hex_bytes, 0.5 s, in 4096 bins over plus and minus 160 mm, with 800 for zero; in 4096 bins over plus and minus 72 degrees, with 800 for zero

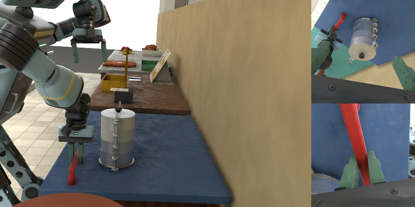R -246 491 1033, 0 100 -1, -100 0 -6, 17. L -249 172 1297, 22 92 -32, 83 -1 55, 110. Base. Camera 540, 2 25 97, 100 -6 0

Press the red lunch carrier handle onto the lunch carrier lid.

8087F84BC8037FE80BFF2800800800800800800000800800800
